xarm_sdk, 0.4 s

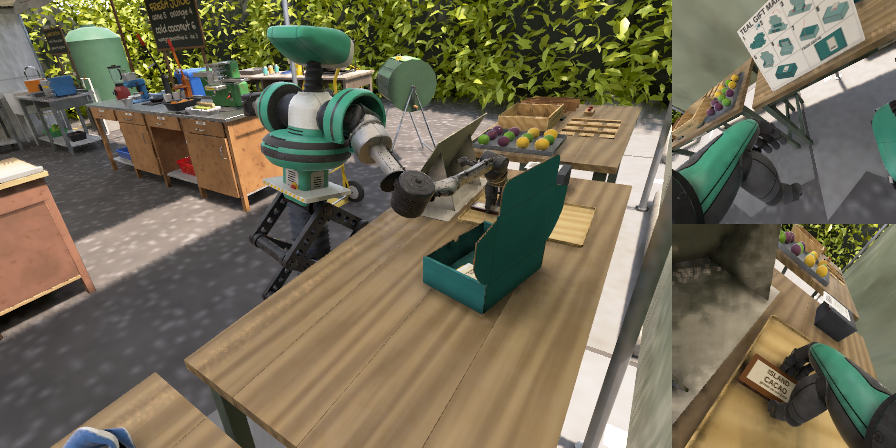R 419 -456 22, -2 6 -100, 98 19 -1, 45, tips 16 18 124, 21 78 125, 4 78 125, -13 77 121, -28 75 109. L 408 241 143, -1 0 -100, -50 86 0, 62, tips 15 -9 124, 21 -85 125, 4 -85 125, -13 -86 122, -27 -88 109. Base. Camera -696 -1080 618, 52 72 -46, 78 -63 -9
right.set_servo_cartesian([419.1, -455.7, 21.5, -179.6, -3.5, 101.0])
right.set_gripper_position(403)
right.move_thumb(16.1, 17.5, 124.4)
right.move_index(20.7, 78.1, 125.4)
right.move_middle(3.8, 77.9, 125.2)
right.move_ring(-12.8, 77.2, 121.5)
right.move_little(-27.6, 75.3, 109.4)
left.set_servo_cartesian([407.7, 240.7, 142.9, 179.9, -0.8, -149.8])
left.set_gripper_position(546)
left.move_thumb(14.8, -8.6, 124.3)
left.move_index(20.8, -85.2, 125.1)
left.move_middle(3.9, -85.3, 124.8)
left.move_ring(-12.7, -86.4, 122.0)
left.move_little(-27.4, -87.9, 109.2)
base.move(0.0, 0.0, 0.0)

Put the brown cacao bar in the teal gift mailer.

right.set_servo_cartesian([419.2, -455.7, 28.9, -179.6, -3.5, 101.0])
right.set_gripper_position(270)
right.move_thumb(15.1, 31.5, 121.4)
right.move_index(20.8, 71.2, 125.0)
right.move_middle(3.9, 73.2, 124.3)
right.move_ring(-12.7, 74.8, 121.2)
right.move_little(-27.6, 74.6, 109.4)
left.set_servo_cartesian([407.6, 240.7, 143.0, 179.9, -0.8, -149.8])
left.set_gripper_position(549)
left.move_thumb(14.8, -8.4, 124.3)
left.move_index(20.8, -85.3, 125.1)
left.move_middle(4.0, -85.5, 124.8)
left.move_ring(-12.7, -86.5, 122.0)
base.move(-0.1, 0.0, 0.0)
